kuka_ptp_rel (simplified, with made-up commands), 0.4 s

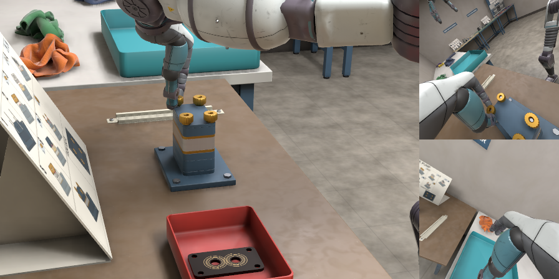R joints 29 106 -3 127 84 -58 42, 546 -429 444, 0 0 -100, 100 0 0, 119, tips 21 -14 152, 30 130 154, 6 130 155. L joints 81 36 -69 76 104 -77 -75, 735 118 134, 2 -1 -100, 30 95 0, 8, tips 21 -37 153, 24 -76 155, 9 -55 79. Torso joints 524. Camera 837 1342 585, -12 -91 -40, -99 13 1

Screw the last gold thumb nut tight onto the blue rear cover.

R: PTP_REL {A1 -0.26, A2 0.04, A3 0.25, A4 0.04, A5 -0.04, A6 -0.01, A7 0.12}
L: PTP_REL {A1 3.36, A2 -6.59, A3 -3.09, A4 -9.12, A5 1.23, A6 -15.86, A7 -24.25}
L: GRIP(7.4)
L: SET_thumb({thumb_x -3.2, thumb_y 16.9, thumb_z 4.7})
L: SET_index({index_x -2.4, index_y -15.7, index_z 5.2})
L: SET_middle({middle_x 0.0, middle_y 1.0, middle_z 1.2})
